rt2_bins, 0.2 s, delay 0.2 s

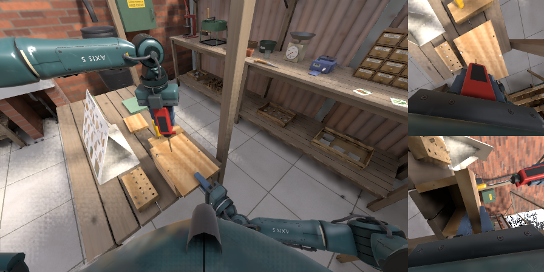R 404 24 129, 77 63 0, 0 0 100, 18. L 495 130 329, 0 0 -100, 2 -100 0, 42. Base. Head 0 44. Camera 112 0 633, 72 0 -70, 0 -100 0

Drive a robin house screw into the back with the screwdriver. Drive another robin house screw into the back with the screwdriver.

0 128 128 128 128 128 128 255 118 160 115 128 129 126 181 128 128 128 128 128
